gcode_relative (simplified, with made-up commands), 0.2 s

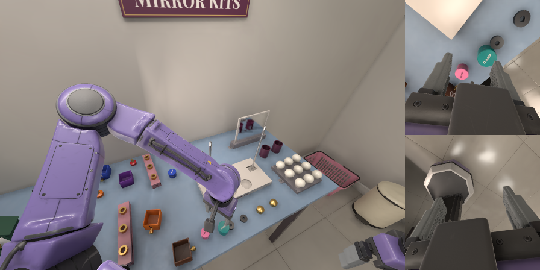R 339 -301 1019, 0 0 -100, 0 -100 0, 94. L 364 68 932, 4 0 -100, -23 -97 -1, 64. Base. Camera 130 32 1469, 72 30 -62, 38 -93 0

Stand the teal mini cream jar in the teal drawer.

T2 G91 G1 X-5.4 Y-12.1 Z-5.3 A0.0 B0.6 C-0.4 S63.9
